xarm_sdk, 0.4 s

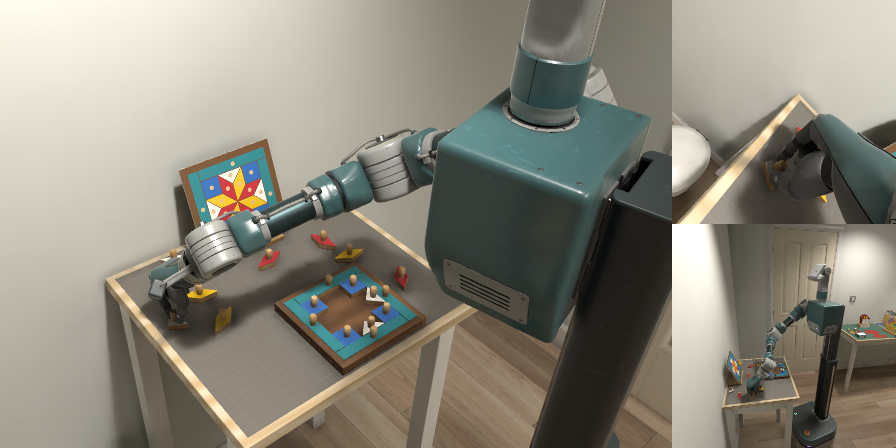R 583 108 29, 0 0 -100, 100 -3 0, 3, tips 15 34 125, 16 60 126, 6 44 74, -10 40 66, -22 39 60. Camera -163 673 923, 46 -65 -61, -80 -60 3
arm.set_servo_cartesian([582.8, 108.4, 29.5, 180.0, 0.0, 88.4])
arm.set_gripper_position(22)
arm.move_thumb(15.3, 34.3, 125.1)
arm.move_index(15.7, 59.9, 126.3)
arm.move_middle(6.5, 43.8, 73.9)
arm.move_ring(-9.6, 40.0, 66.1)
arm.move_little(-21.6, 38.9, 59.7)

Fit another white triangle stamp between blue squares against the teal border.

arm.set_servo_cartesian([582.9, 108.5, 41.7, 180.0, 0.0, 88.4])
arm.set_gripper_position(3)
arm.move_thumb(15.4, 44.7, 121.7)
arm.move_index(16.7, 50.4, 122.6)
arm.move_middle(6.5, 43.9, 69.4)
arm.move_ring(-9.5, 40.0, 61.3)
arm.move_little(-20.3, 38.9, 55.5)
